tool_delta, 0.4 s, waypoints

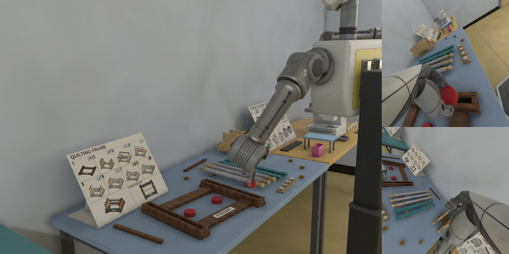R 641 205 2113, 0 100 0, -98 0 20, 104, tips 9 -10 133, 25 112 135, 6 113 135, -11 113 131. L 255 635 1612, 0 100 0, -26 0 -96, 43, tips 14 -21 134, 25 -80 136, 6 -80 135, -11 -46 60. Base. Camera 739, -1 22 98, 100 3 0

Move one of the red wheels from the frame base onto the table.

R500500500t500500500i500500500m500500500r500500500 L573437526500500500485t501483497i499510498m500508498r500500500 B500500500
